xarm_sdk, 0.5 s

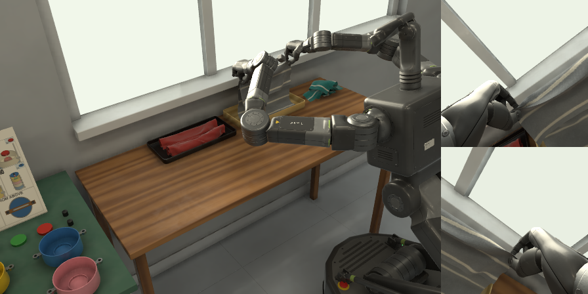R 687 -30 211, 41 1 -91, 91 0 41, 0, tips 16 39 123, 16 54 124, 6 45 63, -10 43 56, -22 42 51. L 688 228 199, 41 0 -91, -91 1 -41, 0, tips 16 -38 123, 16 -54 124, 7 -45 63, -10 -43 56, -22 -42 51. Base. Camera -620 1173 937, 71 -44 -55, -56 -82 -6
right.set_servo_cartesian([686.6, -30.1, 211.2, 156.0, -0.3, 90.3])
right.set_gripper_position(0)
right.move_thumb(15.6, 39.4, 122.7)
right.move_index(16.5, 54.3, 123.8)
right.move_middle(6.3, 44.9, 62.6)
right.move_ring(-9.9, 43.0, 55.9)
right.move_little(-21.8, 41.8, 50.9)
left.set_servo_cartesian([688.2, 227.7, 199.1, -155.8, 0.2, -90.3])
left.set_gripper_position(0)
left.move_thumb(15.6, -37.8, 123.1)
left.move_index(16.4, -53.9, 124.5)
left.move_middle(6.9, -45.3, 63.1)
left.move_ring(-10.1, -42.8, 55.8)
left.move_little(-21.8, -41.7, 51.0)
base.move(0.0, 0.0, 0.0)

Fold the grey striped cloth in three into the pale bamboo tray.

right.set_servo_cartesian([707.8, -30.6, 191.4, 155.9, -0.3, 90.2])
right.move_thumb(15.8, 47.0, 120.2)
right.move_index(17.5, 47.1, 121.2)
right.move_middle(6.2, 44.9, 63.0)
right.move_ring(-10.3, 42.5, 55.9)
right.move_little(-21.2, 41.1, 51.1)
left.set_servo_cartesian([708.5, 228.1, 179.4, -155.7, 0.2, -90.2])
left.move_thumb(15.9, -46.7, 120.0)
left.move_index(17.8, -43.9, 120.5)
left.move_middle(6.9, -45.4, 63.1)
left.move_ring(-10.2, -43.0, 55.5)
left.move_little(-21.2, -40.9, 51.7)
base.move(0.1, 0.0, 0.0)
